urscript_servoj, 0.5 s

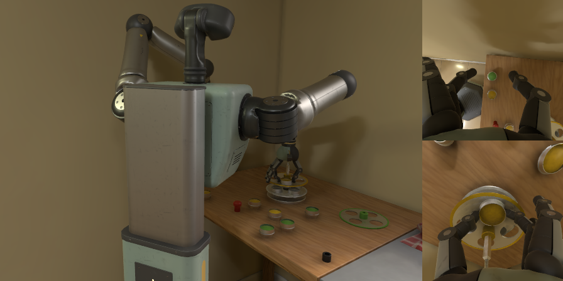R joints 107 26 -121 91 -66 15 43, 575 -164 103, 1 1 -100, -37 93 0, 44, tips 0 -32 145, 23 78 145, 0 30 147, -23 78 145. L joints 148 21 -138 122 -73 18 -40, 498 277 299, 24 44 -87, 87 -49 0, 59, tips 0 40 145, 23 -101 131, 0 -38 147, -23 -102 129. Torso joints 719. Base. Camera -836 -468 582, 88 41 -22, 42 -91 1
servoj([1.8713, 0.4526, -2.1139, 1.5907, -1.1451, 0.2547, 0.7460]) # right
rq_move(166) # right
set_thumb([0.000, -0.032, 0.145]) # right
set_index([0.023, 0.078, 0.145]) # right
set_middle([0.000, 0.030, 0.147]) # right
set_ring([-0.023, 0.078, 0.145]) # right
servoj([2.5889, 0.3749, -2.4082, 2.1353, -1.2748, 0.3132, -0.6997]) # left
rq_move(135) # left
set_thumb([0.000, 0.040, 0.145]) # left
set_index([0.023, -0.101, 0.131]) # left
set_middle([0.000, -0.038, 0.147]) # left
set_ring([-0.023, -0.102, 0.129]) # left
set_torso([0.719])
set_base([0.000, 0.000, 0.0000])

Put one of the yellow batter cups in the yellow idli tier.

servoj([1.8751, 0.4544, -2.1118, 1.5926, -1.1482, 0.2568, 0.7458]) # right
rq_move(156) # right
set_thumb([0.000, -0.035, 0.145]) # right
set_middle([0.000, 0.032, 0.147]) # right
rq_move(134) # left
set_thumb([0.000, 0.040, 0.146]) # left
set_index([0.023, -0.104, 0.128]) # left
